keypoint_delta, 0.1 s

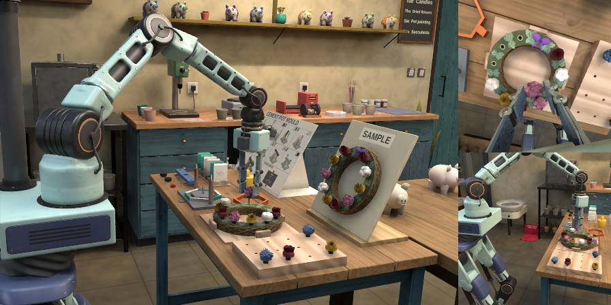R 74 417 1405, 0 100 0, 79 0 -62, 38. Base. Camera 551, 1 21 98, 100 -3 0

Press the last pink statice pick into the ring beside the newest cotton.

R485500548505500498496500503 B500500500
